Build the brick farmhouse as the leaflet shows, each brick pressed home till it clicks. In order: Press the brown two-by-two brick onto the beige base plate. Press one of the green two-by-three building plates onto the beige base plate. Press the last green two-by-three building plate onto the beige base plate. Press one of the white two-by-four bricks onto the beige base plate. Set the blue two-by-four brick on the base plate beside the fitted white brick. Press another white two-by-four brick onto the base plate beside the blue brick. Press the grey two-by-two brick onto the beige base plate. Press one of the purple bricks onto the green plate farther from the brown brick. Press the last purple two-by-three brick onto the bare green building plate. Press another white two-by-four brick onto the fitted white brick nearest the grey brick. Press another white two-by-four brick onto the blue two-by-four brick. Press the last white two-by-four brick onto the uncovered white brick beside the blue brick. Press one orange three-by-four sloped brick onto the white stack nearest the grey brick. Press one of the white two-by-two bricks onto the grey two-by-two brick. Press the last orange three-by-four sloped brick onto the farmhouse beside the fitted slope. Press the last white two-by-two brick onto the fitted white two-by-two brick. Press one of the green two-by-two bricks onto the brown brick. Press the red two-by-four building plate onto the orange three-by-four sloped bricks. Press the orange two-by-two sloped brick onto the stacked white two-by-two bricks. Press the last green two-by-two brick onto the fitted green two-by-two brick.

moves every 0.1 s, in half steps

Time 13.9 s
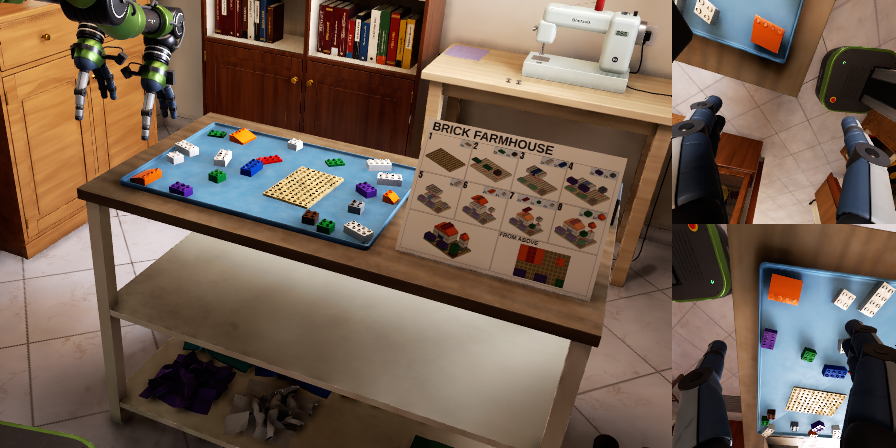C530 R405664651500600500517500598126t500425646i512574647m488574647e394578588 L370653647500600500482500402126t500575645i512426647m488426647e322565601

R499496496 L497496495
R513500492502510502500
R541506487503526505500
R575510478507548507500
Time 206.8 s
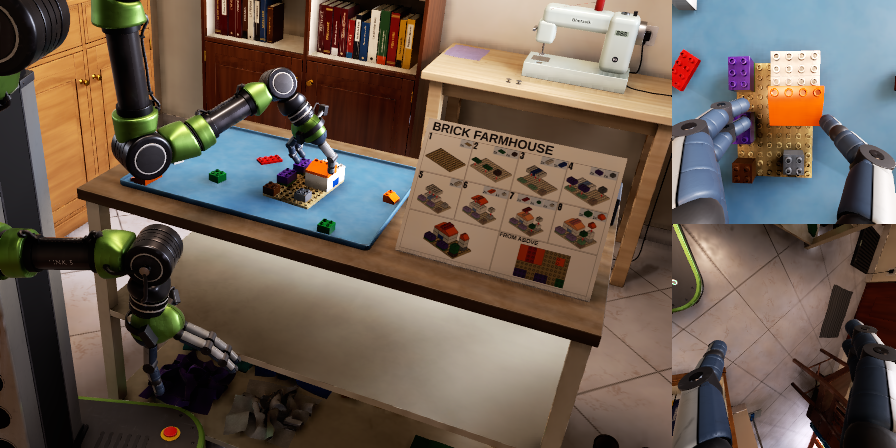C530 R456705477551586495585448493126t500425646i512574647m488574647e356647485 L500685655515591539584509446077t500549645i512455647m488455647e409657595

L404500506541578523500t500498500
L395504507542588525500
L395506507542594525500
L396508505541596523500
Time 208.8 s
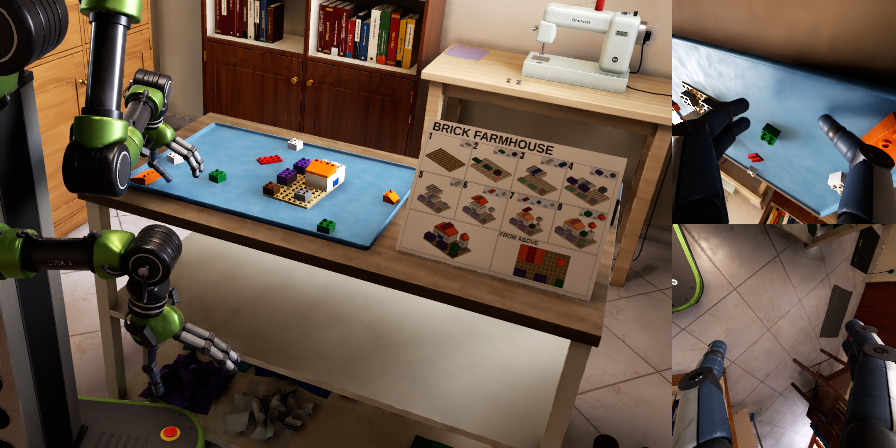C530 R456705477552586495585448493126t500425646i512574647m488574647e356647485 L418691640545589506418539541075t500547645i512454647m488454647e402645545

L400498465515582565500
L406490470512578563500
L415486474509570558500
L426484480506562552500
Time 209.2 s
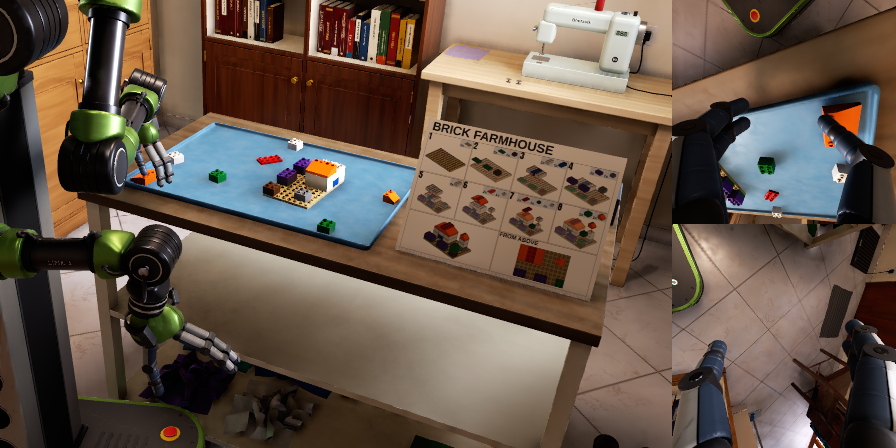C530 R456705477552586495585448493126t500425646i512574647m488574647e356647485 L405691635518598500431513571075t500547645i512454647m488454647e403640537

L446486485503546541500
L467490492
L484496497502512512500
hold
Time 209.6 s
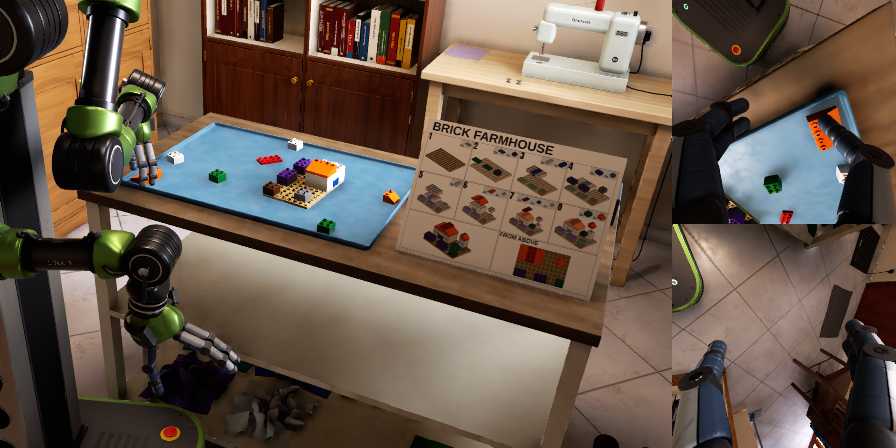C530 R456705477552586495585448493126t500425646i512574647m488574647e356647485 L397689634500600500446500584075t500547645i512454647m488454647e402637533

hold
hold
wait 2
L502502500
hold
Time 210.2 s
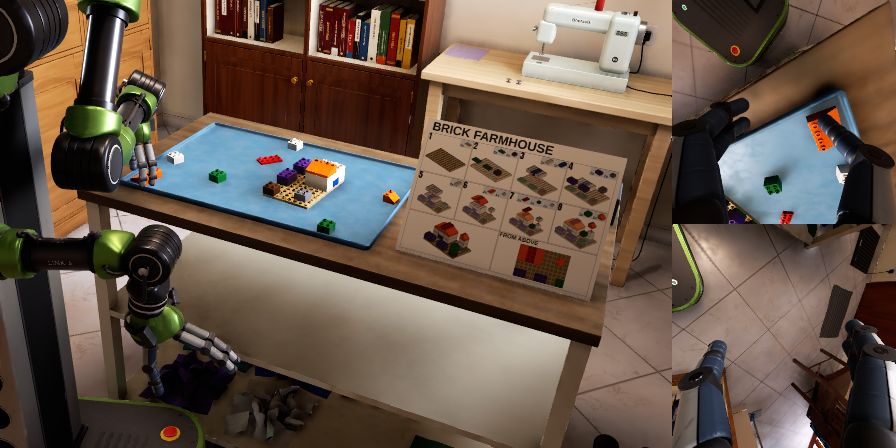C530 R456705477552586495585448493126t500425646i512574647m488574647e356647485 L397689634500600500446500584075t500547645i512454647m488454647e402636533

L502502502
hold
hold
hold
L501516504500502500500
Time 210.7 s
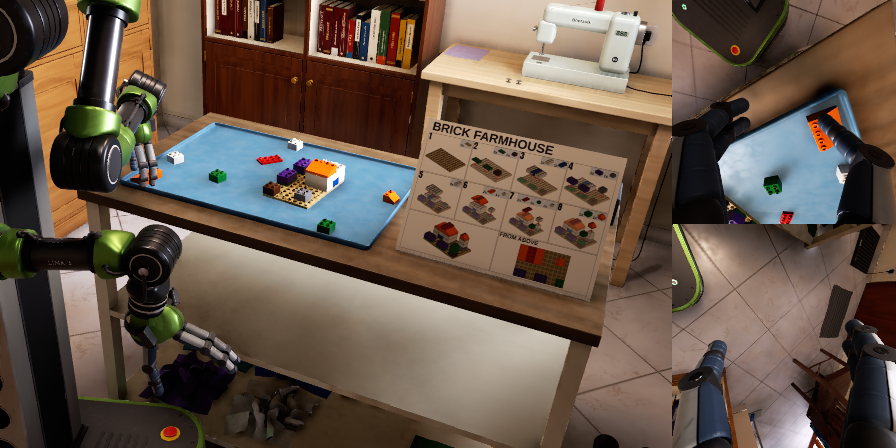C530 R456705477552586495585448493126t500425646i512574647m488574647e356647485 L397689634500600500446500584075t500547645i512454647m488454647e402637533

L503532507
L503542507
L501542504
L500530502
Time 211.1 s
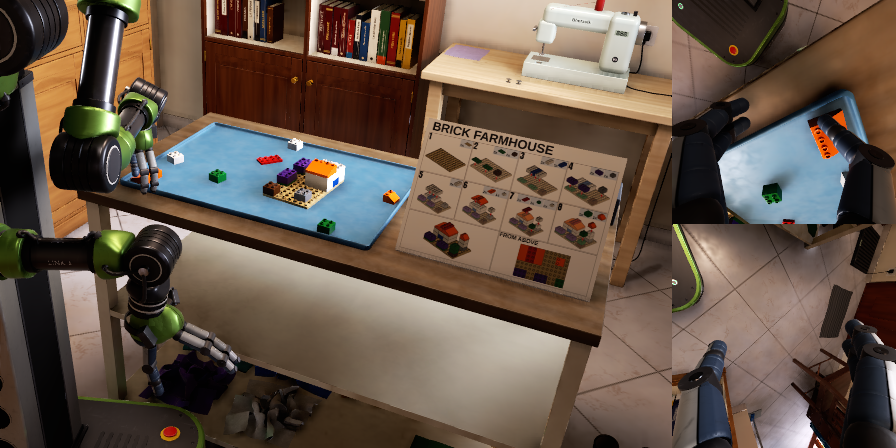C530 R456705477552586495585448493126t500425646i512574647m488574647e356647485 L398694634500600500447500585075t500547645i512454647m488454647e401637534

L502518502
L505506509
L510502516
L511500522
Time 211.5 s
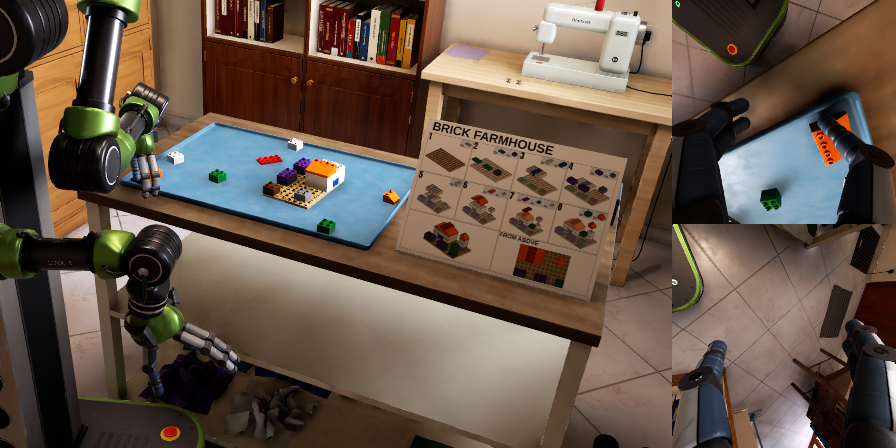C530 R456705477552586495585448493126t500425646i512574647m488574647e356647485 L398697635500600500447500585075t500547645i512454647m488454647e400638535

L510500524
L507500517
L504498511
L502484502
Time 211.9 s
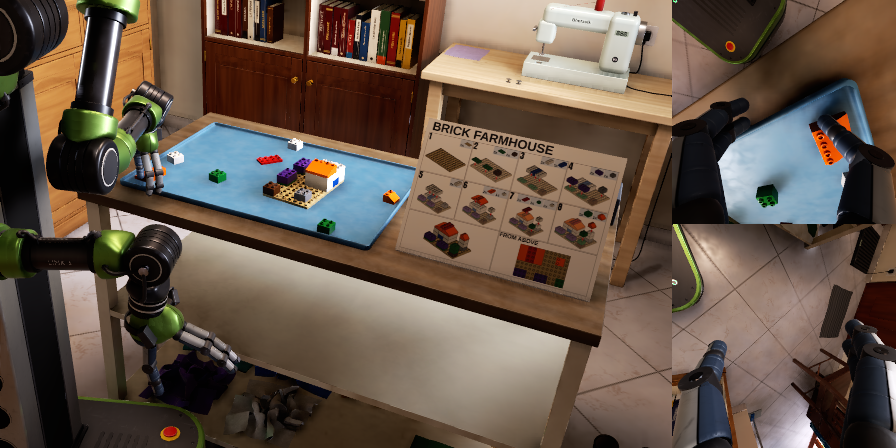C530 R456705477552586495585448493126t500425646i512574647m488574647e356647485 L400697638500600500447500585075t500547645i512454647m488454647e398640538

L498468498
L497456495
L497454495
L499466496
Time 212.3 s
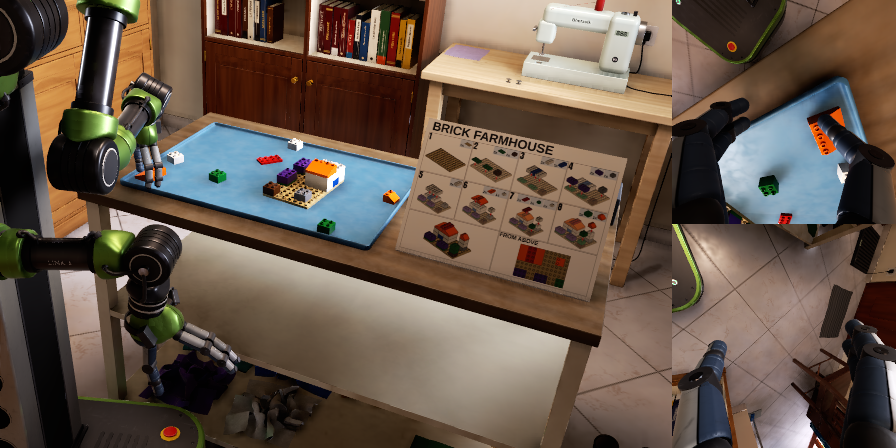C530 R456705477552586495585448493126t500425646i512574647m488574647e356647485 L400692638500600500447500585075t500547645i512454647m488454647e399640538

hold
hold
hold
hold
L502484523500498500500t500496500i500504500m500504500
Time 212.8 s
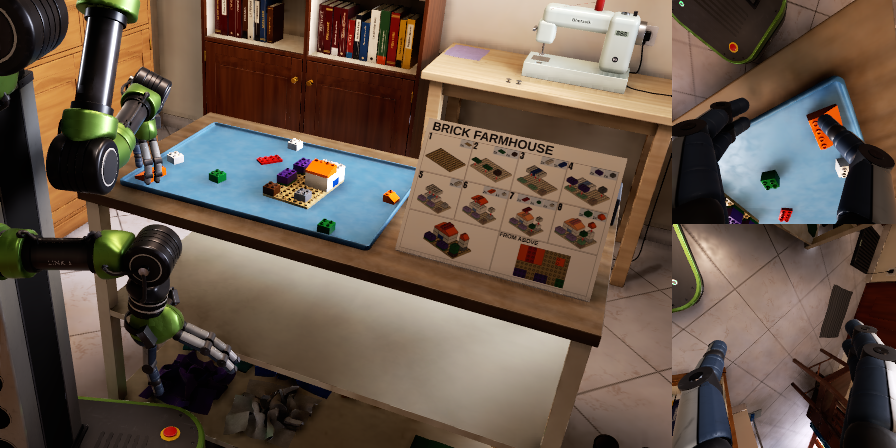C530 R456705477552586495585448493126t500425646i512574647m488574647e356647485 L399689637500600500447500585075t500547645i512454647m488454647e399640537

L506468548500494500500t500488500i500512500m500512500
L514460585500486500500t500488500
L519464617500480500500t500488500i500512500m500512500
L524474638500474500500t500496499i500503499m500503499
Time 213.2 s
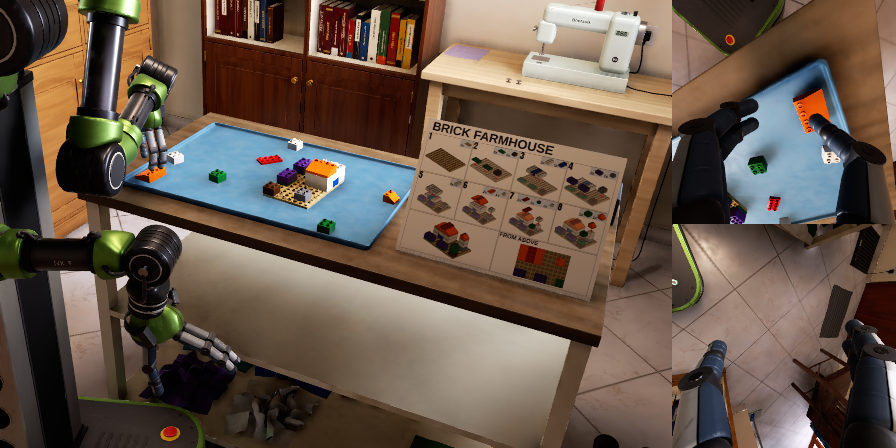C530 R455705477552586496585448493126t500425646i512574647m488574647e356647485 L401684648500600500442500581053t500535645i512465647m488465647e399648550

L526482646500470500500t500486497i500511498m500511498
L526492648500468500500t500497500i500502500m500503500
L525502644500468500500t500488498i500509499m500510499
L520514621500472500500t500504502i500499501m500498501
